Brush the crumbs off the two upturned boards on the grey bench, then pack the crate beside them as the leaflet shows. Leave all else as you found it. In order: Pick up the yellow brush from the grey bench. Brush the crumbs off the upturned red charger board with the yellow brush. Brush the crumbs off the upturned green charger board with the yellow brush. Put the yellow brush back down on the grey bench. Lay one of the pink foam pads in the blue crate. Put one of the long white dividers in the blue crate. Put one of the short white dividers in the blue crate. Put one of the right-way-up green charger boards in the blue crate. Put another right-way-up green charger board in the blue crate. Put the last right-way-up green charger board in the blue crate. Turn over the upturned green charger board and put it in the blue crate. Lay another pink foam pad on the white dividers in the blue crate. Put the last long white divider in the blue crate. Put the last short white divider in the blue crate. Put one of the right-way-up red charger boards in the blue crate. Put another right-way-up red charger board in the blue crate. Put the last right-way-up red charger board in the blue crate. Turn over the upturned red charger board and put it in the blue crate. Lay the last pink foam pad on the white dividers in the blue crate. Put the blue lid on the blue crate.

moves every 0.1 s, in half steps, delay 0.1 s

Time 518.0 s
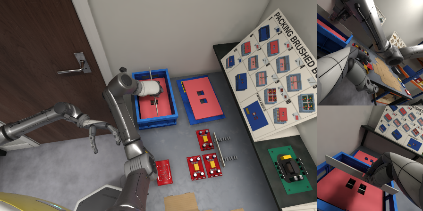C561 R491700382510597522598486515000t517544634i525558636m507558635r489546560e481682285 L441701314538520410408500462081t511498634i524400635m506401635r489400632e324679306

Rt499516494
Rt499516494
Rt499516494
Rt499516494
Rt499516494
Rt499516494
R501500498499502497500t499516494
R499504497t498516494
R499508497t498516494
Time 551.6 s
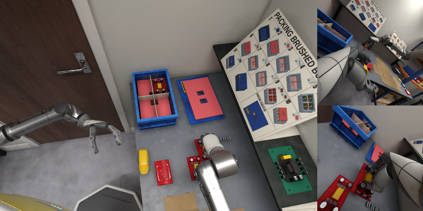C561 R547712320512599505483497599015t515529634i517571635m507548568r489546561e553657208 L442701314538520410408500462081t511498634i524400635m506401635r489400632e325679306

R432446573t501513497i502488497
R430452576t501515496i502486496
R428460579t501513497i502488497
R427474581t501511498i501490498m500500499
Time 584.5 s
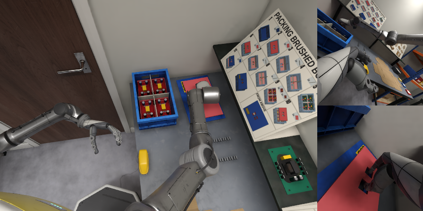C561 R558732397526596509478497597019t515526634i517575636m507547580r489544571e529659287 L442701314538521410408500462081t511497634i525401636m506400636r489400632e327684300

R498504496t501505500i500493500
Rt501504500i500493500
Rt500504500i500493499
Rt500501500i500497499
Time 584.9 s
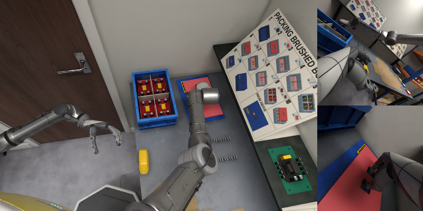C561 R558733397526596509478497597011t515531635i516568636m507547580r489544571e529660287 L442701314538521410408500462081t511497634i525401636m506400636r489400632e327684300

Rt500505499i501493498
Rt501511497i502489497m500500497r500500497
Rt501515495i502485495
Rt501515496m500500496r500500497
Rt501515496i502485495m500500497r500500497
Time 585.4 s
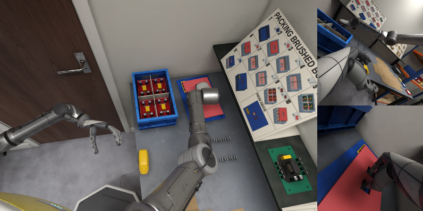C561 R558733397526596509478497597009t515532634i517567635m507547577r489544569e529660287 L442701314538521410408500462081t511497634i525401636m506400636r489400632e327684300

Rt501515496m500500497r500500497
Rt501515496m500500497r500500497
R495496497t501515496m500500497r500500497
Rt501515496m500500497r500501497
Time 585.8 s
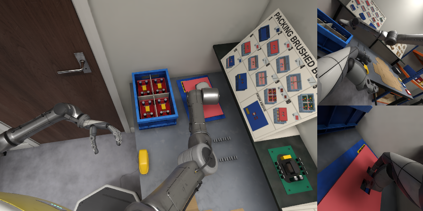C561 R558733397526596509478497597009t515532634i517566635m507548574r489544565e529660287 L442701314538521410408500462081t511497634i525401636m506400636r489400632e327684300

Rt501515496m500500497r500501497
Rt501515496m500500497
Rt501515496m500500497r500501498
R497488498t501515496m500501497
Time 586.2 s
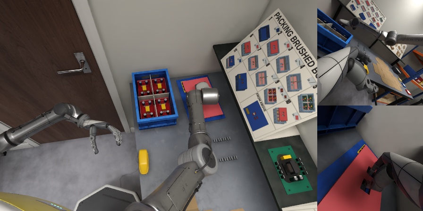C561 R558733397526596509478497597009t515532634i517566635m507548570r489545562e529660287 L442701314538521410408500462081t511497634i525401636m506400636r489400632e327684300

R492470497t501515496r500501499
R480448494t501515496r499501499
R462428492t501515496
R446416490500502500500t501515496e525498473
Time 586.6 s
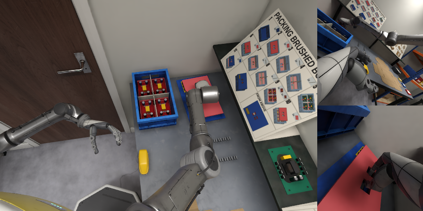C561 R556728396526596509478497597010t515532634i517566635m507549568r489546561e531660284 L442701314538521410408500462081t511497634i525401636m506400636r489400632e327684300

R440410489t501515496
R434414487t501515496
R426420489500502500500t501515496
R414436488t501515496i502486496
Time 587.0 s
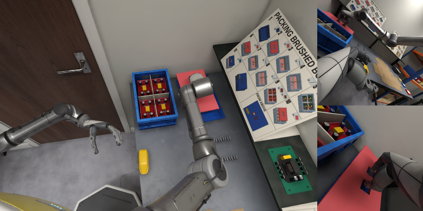C561 R543708394527596509479497598010t515532634i517566635m507549568r488546560e537661277 L442701314538521410408500462081t511497634i525401636m506400636r489400632e327684300

R402458485497502501500t501515496
R394478482497502501500t501515496
R391492483499502502500t501515496
R389498483499502502500t501515496
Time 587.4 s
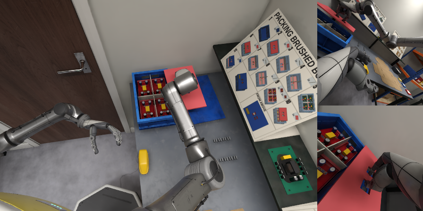C561 R525701392527596508480497598010t515532634i517567636m507549568r488546560e533664278 L442701314538521410408500462081t511497634i525401636m506400636r489400632e327684300

R390500482500502500500t501515496
R394500482498502499500t501515496
R399502483498502499500t501515496
R415504487500502500500t501515496
